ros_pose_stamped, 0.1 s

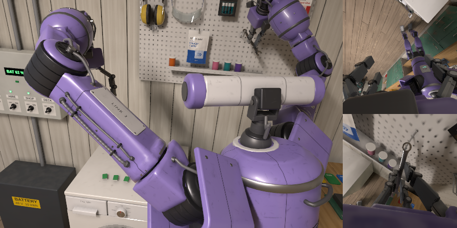R 451 -581 749, 46 -46 -76, -42 -87 27, 13. L 499 197 560, -34 0 -94, 0 -100 0, 128. Camera -205 458 845, 69 -59 -41, -63 -78 6
right_pose: {position: {x: 0.4505, y: -0.5807, z: 0.7494}, orientation: {x: 0.925, y: -0.165, z: 0.282, w: 0.196}}
right_gripper: {position: 0.0129}
left_pose: {position: {x: 0.4991, y: 0.1968, z: 0.5602}, orientation: {x: 0.985, y: 0.001, z: -0.172, w: 0.001}}
left_gripper: {position: 0.1280}

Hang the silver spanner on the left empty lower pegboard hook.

right_pose: {position: {x: 0.4536, y: -0.5854, z: 0.7413}, orientation: {x: 0.924, y: -0.165, z: 0.282, w: 0.196}}
right_gripper: {position: 0.0000}
left_pose: {position: {x: 0.4990, y: 0.1970, z: 0.5602}, orientation: {x: 0.985, y: 0.001, z: -0.172, w: 0.001}}
